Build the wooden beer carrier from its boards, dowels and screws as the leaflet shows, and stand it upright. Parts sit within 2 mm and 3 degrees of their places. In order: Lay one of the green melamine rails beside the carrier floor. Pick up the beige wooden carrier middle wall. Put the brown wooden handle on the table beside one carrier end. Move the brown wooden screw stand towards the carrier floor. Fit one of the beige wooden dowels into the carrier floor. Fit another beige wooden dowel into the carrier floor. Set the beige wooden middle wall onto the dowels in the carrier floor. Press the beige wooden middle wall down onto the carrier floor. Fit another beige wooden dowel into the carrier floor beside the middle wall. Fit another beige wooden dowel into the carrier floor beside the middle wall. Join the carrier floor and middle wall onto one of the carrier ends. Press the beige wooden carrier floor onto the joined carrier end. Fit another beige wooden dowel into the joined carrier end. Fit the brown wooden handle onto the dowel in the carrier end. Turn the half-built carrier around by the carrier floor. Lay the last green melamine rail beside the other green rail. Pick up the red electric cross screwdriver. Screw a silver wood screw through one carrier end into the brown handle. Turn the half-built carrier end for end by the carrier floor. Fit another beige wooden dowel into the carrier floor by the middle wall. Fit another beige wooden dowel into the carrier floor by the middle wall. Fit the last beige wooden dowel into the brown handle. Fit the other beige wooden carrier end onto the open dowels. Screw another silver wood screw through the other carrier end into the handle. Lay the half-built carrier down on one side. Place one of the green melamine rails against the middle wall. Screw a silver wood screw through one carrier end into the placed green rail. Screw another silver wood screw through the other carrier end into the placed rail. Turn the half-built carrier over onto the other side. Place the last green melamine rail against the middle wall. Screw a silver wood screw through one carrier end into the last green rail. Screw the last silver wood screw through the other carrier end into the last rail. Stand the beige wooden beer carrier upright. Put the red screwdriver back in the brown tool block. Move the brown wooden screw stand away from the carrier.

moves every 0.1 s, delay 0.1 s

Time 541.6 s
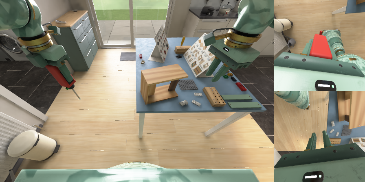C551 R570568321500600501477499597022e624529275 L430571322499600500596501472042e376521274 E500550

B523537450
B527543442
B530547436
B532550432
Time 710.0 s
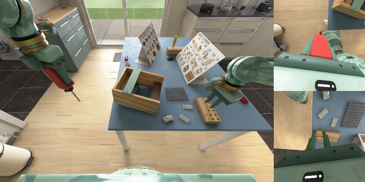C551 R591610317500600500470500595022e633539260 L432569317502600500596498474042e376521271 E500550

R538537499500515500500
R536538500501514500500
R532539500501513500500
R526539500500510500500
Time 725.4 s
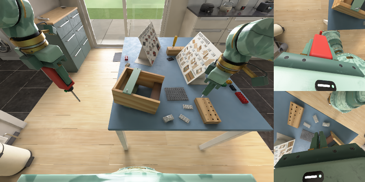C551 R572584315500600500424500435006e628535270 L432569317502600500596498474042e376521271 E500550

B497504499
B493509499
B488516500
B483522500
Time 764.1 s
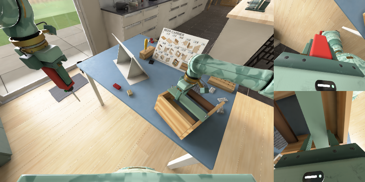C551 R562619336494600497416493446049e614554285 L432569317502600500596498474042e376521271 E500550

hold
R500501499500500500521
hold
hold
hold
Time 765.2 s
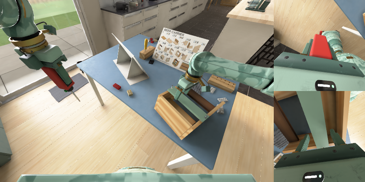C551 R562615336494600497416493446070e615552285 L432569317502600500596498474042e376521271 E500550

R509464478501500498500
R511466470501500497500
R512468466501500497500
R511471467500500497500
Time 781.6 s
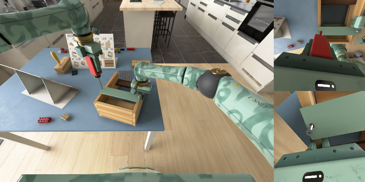C551 R506634345498600494404500528015e562560305 L449582350499600496587499451042e403528298 E500550

L499511500
L499511500
hold
L499512499
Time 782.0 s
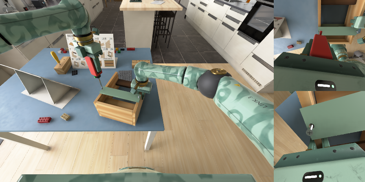C551 R506634345498600494404500528015e562560305 L449582350499600496587499451042e403528298 E500550

hold
hold
hold
L500512500
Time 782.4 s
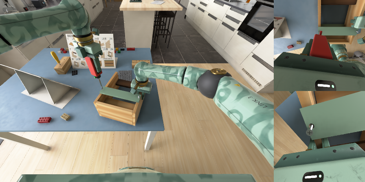C551 R506634345498600494404500528015e562560305 L449582350499600496587499451042e403528298 E500550

hold
hold
L499512500
hold
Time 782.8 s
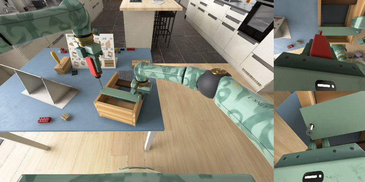C551 R506634345498600494404500528015e562560305 L450583350499600496587499451042e403528298 E500550

hold
L499512499
hold
L499512500
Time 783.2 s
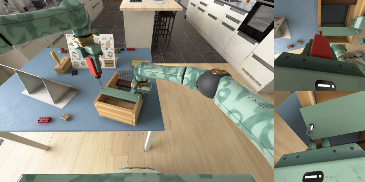C551 R506634345498600494404500528015e562560305 L449583350499600496587499451042e403529298 E500550

hold
L500513500
hold
hold
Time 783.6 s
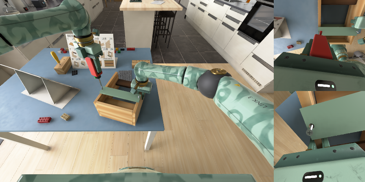C551 R506634345498600494404500528015e562560305 L449583350499600496587499451042e403529298 E500550

hold
L499513500
hold
L499513499
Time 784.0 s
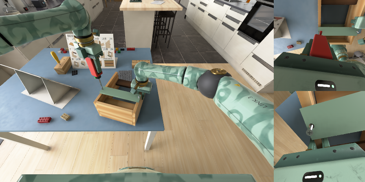C551 R506634345498600494404500528015e562560305 L450583350499600496587499451042e403529298 E500550

hold
R500500501 L499513500
L499513500
hold
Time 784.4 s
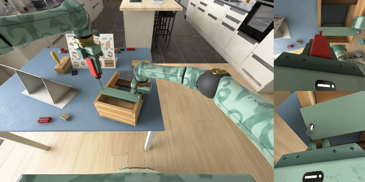C551 R506634345498600494404500528015e562560305 L449584350499600497587499451042e403529298 E500550

hold
L499513500
L499514500
hold
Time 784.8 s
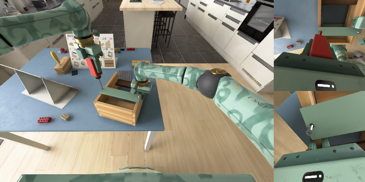C550 R506634345498600494404500528015e562560305 L449584350499600496587499451042e403529298 E500550

hold
L499514499
hold
hold
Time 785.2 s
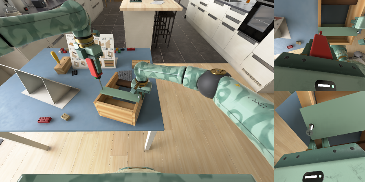C550 R506634345498600494404500528015e562560306 L449584350499600497587499451042e402529298 E500550

L499514500
hold
hold
hold
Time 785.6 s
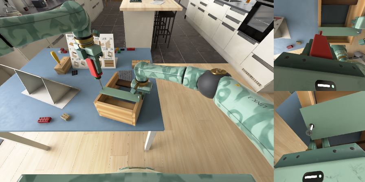C550 R506634345498600494404500528015e562560306 L449584350499600497587499452042e402529298 E500550

hold
hold
hold
hold
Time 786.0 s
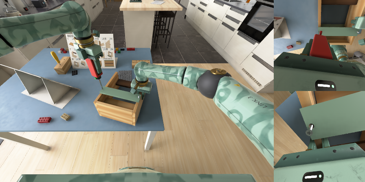C550 R506634345498600494404500528015e562560306 L449584350499600497587499452042e402529298 E500550

hold
hold
hold
hold
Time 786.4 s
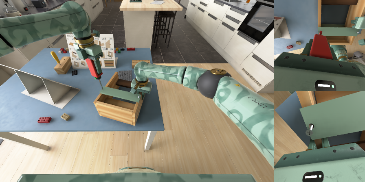C551 R506634345498600494404500528015e562560305 L449584350499600497588499452042e402530298 E500550

hold
hold
hold
hold
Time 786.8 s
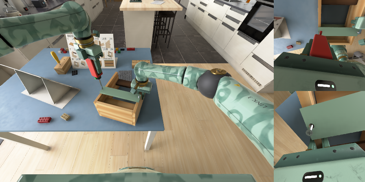C551 R506634345498600494404500528015e562560305 L449584350499600497588499452042e402530298 E500550

hold
R500500501499499500522
hold
hold
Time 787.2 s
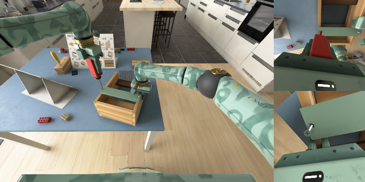C551 R506634345498600494404500528017e562560305 L449584350499600497587499451042e402530298 E500550

hold
R500494501 L500505502
R500482502 L500493502
R501471503 L499480499501499498500
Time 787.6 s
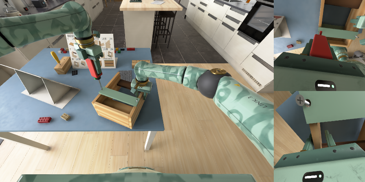C551 R506632345498600493404500527037e563558306 L449584350498600495587499451042e403529298 E500550

R501467501e506478504 L496468490501494499500
R500465499e504477504 L491470479501489500500
R500465500e503478503 L485480471500485500500
R506465499 L482488467499482500500
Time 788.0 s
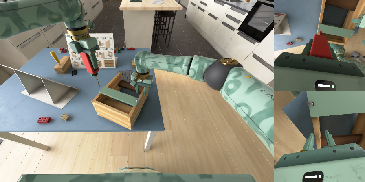C551 R507620346498600494404500527037e565551307 L447575346500600497591499458042e399523294 E500550

R517465494 L482491465499481500500
R530469487501500500500 L483491464499481500500
R542477480 L483490463499481500500
R548484476501500499500 L483490464499481500500
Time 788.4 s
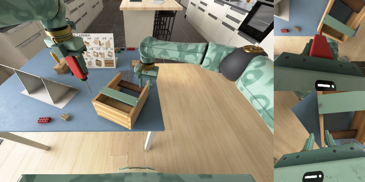C551 R513606343498600495404500527037e575542306 L440571332501600497599498483042e388519284 E500550

R550486476 L483491466499481500500
R550486476500500499500 L485492470499483500500
R550486475501500500500 L488493476499487500500
R550486475 L492495484499491500500
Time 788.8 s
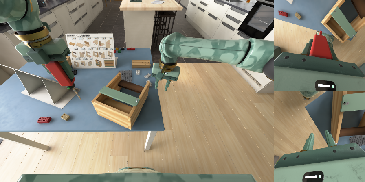C551 R534599334499600497404500527037e597537299 L433568318502600497600498509042e378517272 E500550

R551486475500500499500
R550486476500500499500
R549487477501500499500 L500499500
R544488479
